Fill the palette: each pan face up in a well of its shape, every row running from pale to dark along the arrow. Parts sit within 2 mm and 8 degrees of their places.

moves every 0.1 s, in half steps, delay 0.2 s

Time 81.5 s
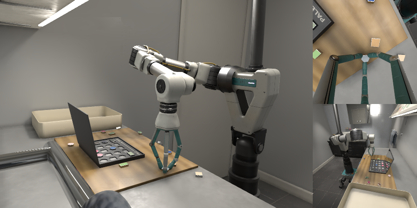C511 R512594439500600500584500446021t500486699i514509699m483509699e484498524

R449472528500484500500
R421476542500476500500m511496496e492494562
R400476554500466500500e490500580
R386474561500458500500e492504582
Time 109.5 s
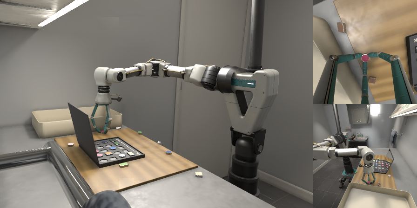C511 R436594539499600500476500403022t500484699i515509699m485509700e501511605

hold
hold
R505488489500504498500
R504478472500510498500
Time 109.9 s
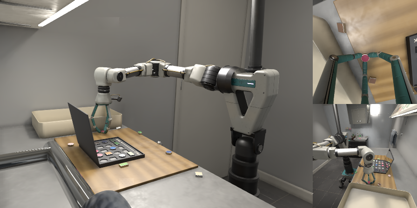C511 R436594539499600500476500403022t500484699i515509699m485509700e501511605

R503476441500520500500
R505478415500528500500
R503480392500536500500e456470429
R504478380500540500500e453464418
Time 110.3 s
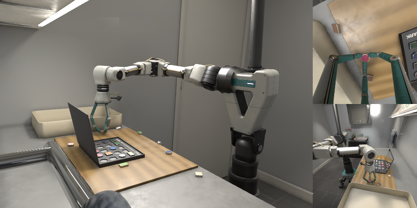C511 R436592532500600500467500406022t500484699i515509699m485509700e498509600

R505476376500544500500e452464410
R505476376500544500500e458470411
R505482378498546500500e459476407
R505488376498546502500e464480406
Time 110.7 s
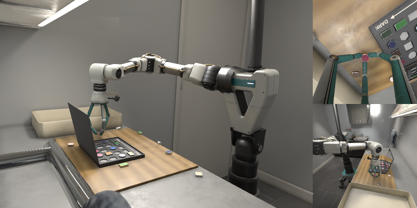C511 R436589513500600501446501416022t500484699i515509699m485509700e491503586

R507492377498544502500e466482402
R505492374500542502500e470486397
R506492382500538500500e474488398
R505494397498532500500e481492410
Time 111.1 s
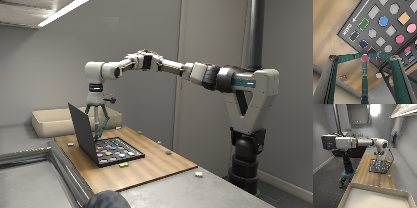C511 R437587493500600500427500432022t500484699i515509699m485509700e485499570

R505502423498522500500
R505510448
R505510470500506502500
R503506486
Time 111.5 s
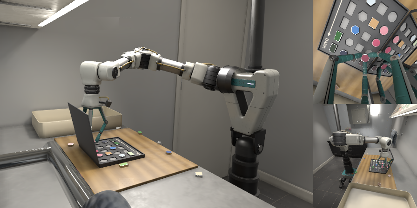C511 R437588479500600500418501443022t500484699i515509699m485509700e483498558

hold
hold
hold
R504506501i491496497m510495496
R504514501
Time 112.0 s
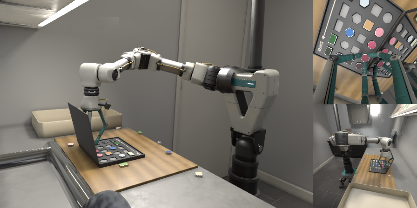C511 R437589477500600500417500444022t500484699i515509699m485509700e483498556

R504518501
R504514501t500505499i493496498m507496498
Rt500502499i498499499m503499499
Rt500499500i501500500m499500500
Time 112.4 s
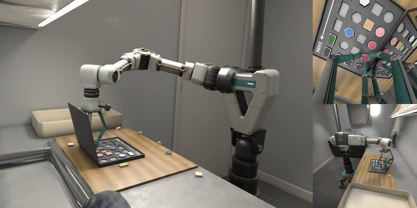C511 R437591477500600500417500444022t500484699i515509699m485509699e482500556

R502500498t500499500i501501500m499501500
Rt500498500i501501500m498501500
Rt500497500i502501500m498501500
Rt500497500i503502500m497501500
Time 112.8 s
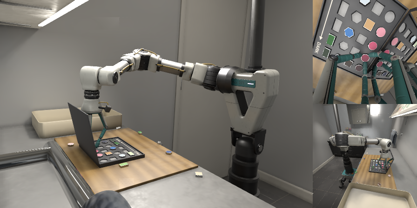C511 R437592477500600500417500444025t500482699i517510699m484510699e482500556

Rt500497500m497502500
hold
R504496501t500498500i502501500
R504494501
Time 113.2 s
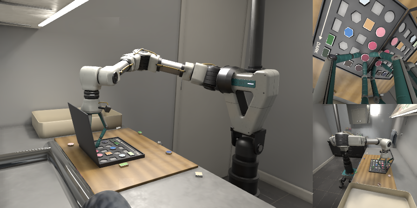C511 R437592477500600500417500444030t500480699i519511699m481511699e482500556

R504488501m499501501
R502484498i500499500m500499500
R502484498t500505499i493496498m507496498
Rt500500501i499499500m501499500
Rt500502500i498499500m503499500
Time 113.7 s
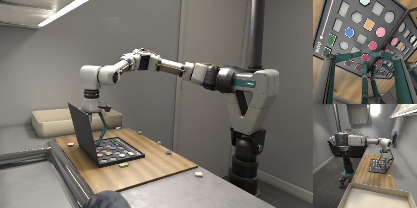C511 R437591477500600500417500444032t500478699i520512699m481511699e482499556

Rt500497501i503501502m497502502
Rm498501501
hold
R501492504500498500500t500498500i501501500m498501500
R498482516500496500500t500498500
R490478537500490500500
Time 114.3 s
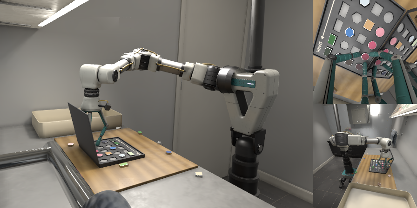C511 R437590477500600500417500444031t500478700i519511700m481511700e482499556

R480482563500482500500
R470490590500474500500e509506559
R460492608500466500500
R453492619500462500500
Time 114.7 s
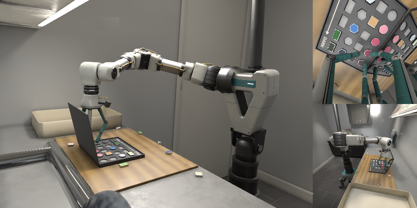C511 R435588484500600500421500439034t500476700i520511700m480512700e484499563

R450490624500458500500
R448492624502456500500e515516561
R448492624502458500500e515514552
R453492612502462500500e515512544
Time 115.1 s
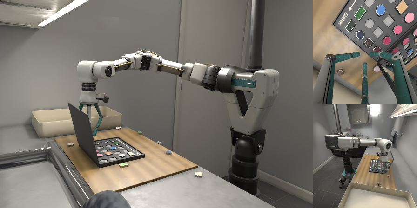C511 R427587503500600499436500423034t500476700i520511700m480512700e486502575

R459490602502470500500e512512538
R468494579502478500500e509512525
R479504557500486500500e503510513
R488510534500492500500
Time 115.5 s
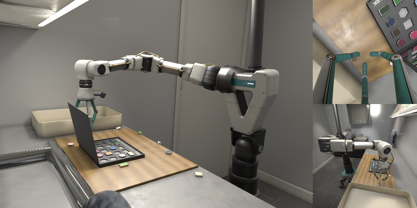C511 R418586521500600500453500412034t500476700i520511700m480512700e489503582

R496510518
hold
hold
hold
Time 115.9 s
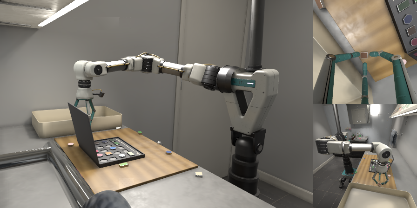C511 R416587526501600500457500410034t500476700i520511700m480512700e489504583

hold
R504516499502498502500
R506534499
R506540499
R504532501
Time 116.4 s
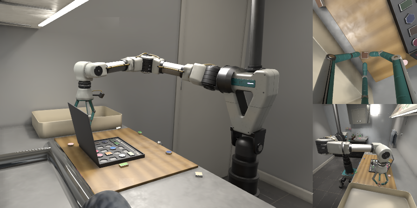C511 R416590527500600500458500409034t500476700i520511700m480512700e489505583

R504518499
hold
hold
Rt500503500i497499500m503498500
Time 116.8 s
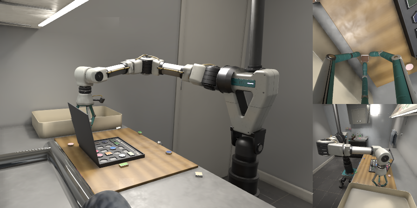C511 R416594527500600500458500409034t500476700i520511700m480511700e489507583

Rt500506500i496498500m505497500
Ri495498500
R504500501t500504499i495497499m507497498
Rt500506497i491494496m511495496
Rm509495497
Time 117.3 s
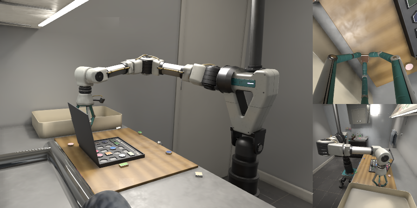C511 R416594526499600500458500409028t500481700i517511700m481510700e489507583

Rt500507498i491492497m506496499
Rt500504499i495494498m501499500
Rt500505499i494493498m502500499
Rt500504499i495493498m502500499
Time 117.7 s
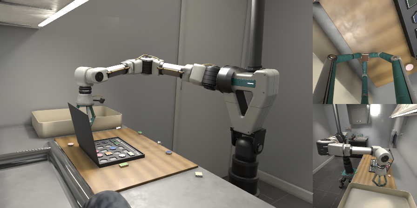C511 R416594526500600500458500409023t500482698i516511699m486508699e489507583

Rt500505499i494492498m503499499
Ri493491498m504498499
Rt500506499m505498499
R507492495500498500500i493490497
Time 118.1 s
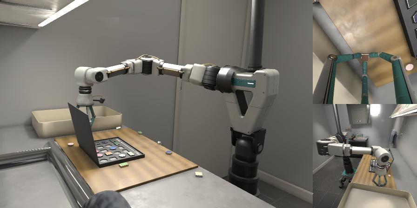C511 R416594527500600500458500409023t500482699i516511699m485508699e489507583

R513482487500494500500m504499499
R526474467500488500500t500505499i494491498m502500500
R539474443500480500500t500504499i494494498m499500500
R555476420500472500500
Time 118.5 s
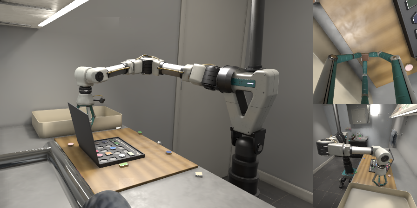C511 R417593526500600500459500409023t500482699i517509699m487508699e489506583

R564476404500464500500t500505498i492493497e489482469
R570474395500458500500i492494497m504497498e489478467
R573474391500456500500e487480458
R575482392500456500500m503499499e485486456
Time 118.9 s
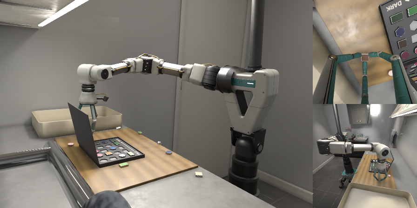C511 R425590513500600500474500403024t500482699i517510699m486508699e488504580

R573486391500458500500e485488449
R568490396500462500500e485490449
R560490407500468500500e485490446
R546498424498476500500
